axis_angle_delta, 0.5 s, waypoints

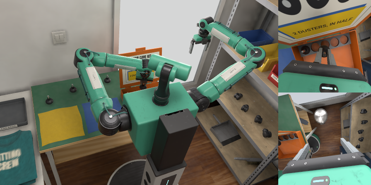R 478 -507 1159, 0 0 -100, 0 -100 0, 110. L 444 -105 987, 27 -13 -95, -43 -91 0, 17. Base. Camera -636 469 2137, 62 -32 -71, -37 -92 9

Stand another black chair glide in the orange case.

right position: 0.0 0.0 0.0; rotation: -0.99 0.05 0.16 0.2
left position: 0.1 -11.5 -1.6; rotation: -0.60 -0.37 -0.71 0.5; gripper: 0.0
base: 0.0 0.1 0.0
